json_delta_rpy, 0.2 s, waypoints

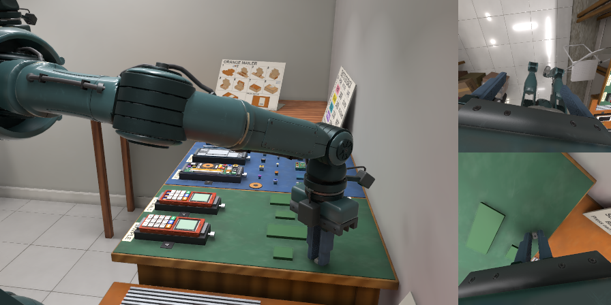R 253 -686 15, 0 0 -100, -43 -90 0, 14. L 313 162 269, 0 0 -100, 0 -100 0, 110. Base. Camera -349 -828 428, 83 44 -34, 47 -88 0

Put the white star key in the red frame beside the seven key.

{"right": {"position": {"x": 0.2, "y": 0.7, "z": 3.0}, "grip": 0.08}, "base": {"forward": 0.4, "left": -0.3, "turn_left": 0.0}}
